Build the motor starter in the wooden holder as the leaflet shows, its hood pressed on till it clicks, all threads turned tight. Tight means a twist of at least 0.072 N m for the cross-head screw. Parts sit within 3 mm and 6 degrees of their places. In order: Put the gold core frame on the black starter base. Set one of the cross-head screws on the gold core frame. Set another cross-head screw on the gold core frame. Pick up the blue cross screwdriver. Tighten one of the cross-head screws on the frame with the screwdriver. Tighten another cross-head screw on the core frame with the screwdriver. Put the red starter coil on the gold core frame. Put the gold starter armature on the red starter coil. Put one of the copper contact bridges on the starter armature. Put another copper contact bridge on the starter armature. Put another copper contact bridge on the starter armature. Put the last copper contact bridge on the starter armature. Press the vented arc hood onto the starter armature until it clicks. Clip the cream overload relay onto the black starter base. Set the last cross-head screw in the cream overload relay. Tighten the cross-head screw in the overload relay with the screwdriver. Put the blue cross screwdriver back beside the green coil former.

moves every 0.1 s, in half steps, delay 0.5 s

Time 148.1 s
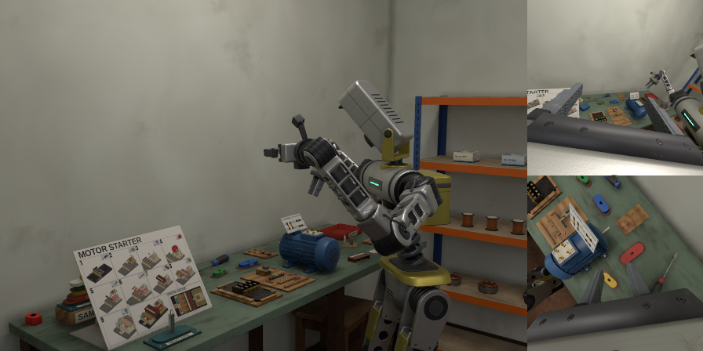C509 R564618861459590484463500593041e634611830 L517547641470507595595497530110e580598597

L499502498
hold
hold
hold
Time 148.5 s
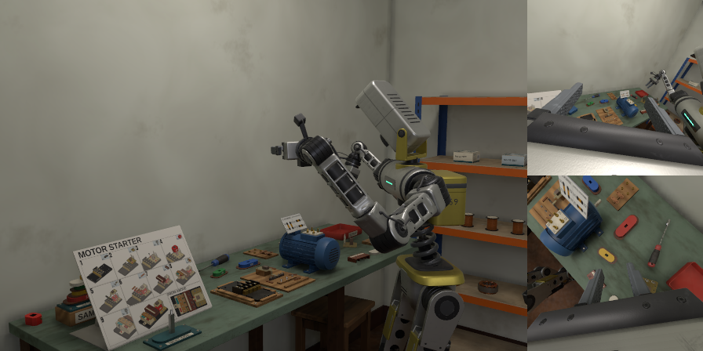C509 R582618865458590487470500595041e646611831 L521547649477507597597497523110e581598600

R513508521502508493500
R526518543504518483500
R536534561506526476500
R540548568505528475500
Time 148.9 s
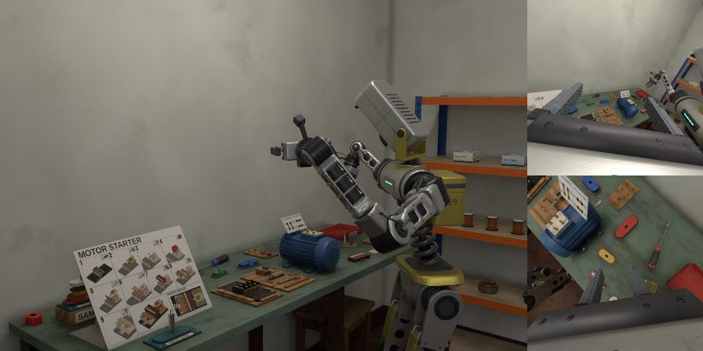C509 R581618865458590487470500595041e645611831 L521547649477507597597497524110e581598599

R539562564503526476500
R535572557503524476500
R532580549503522479500
R529582543501520483500
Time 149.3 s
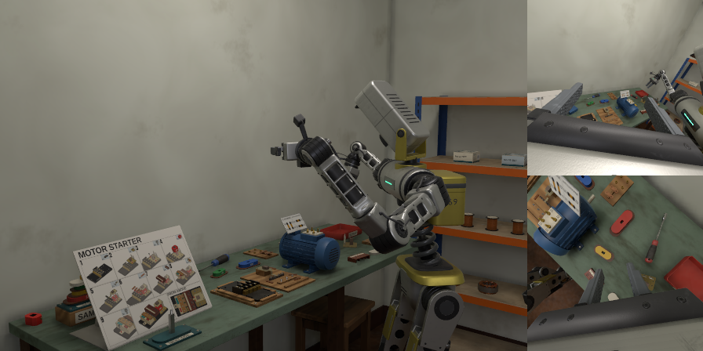C509 R586622873467594493481500598041e646608831 L521547649477507597597497524110e581598599

R527584540500518484500
R524586537500516484500
R523588536501514486500
R523584533501514486500
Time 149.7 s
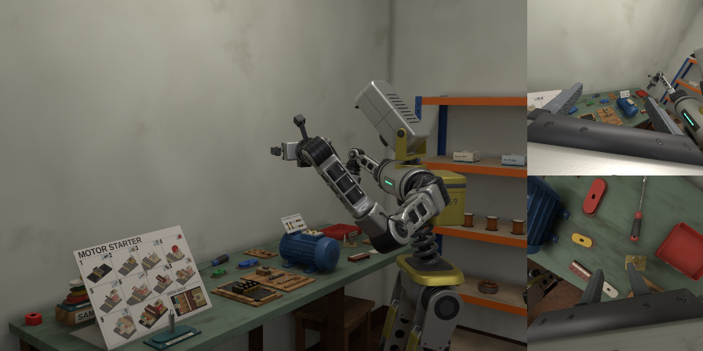C509 R593635884481598499497501600041e646606832 L521547649477507597597497524110e581598599

R518568527501512489500
R511550519500510494500
R506530510500506497500
R504514505500502497500
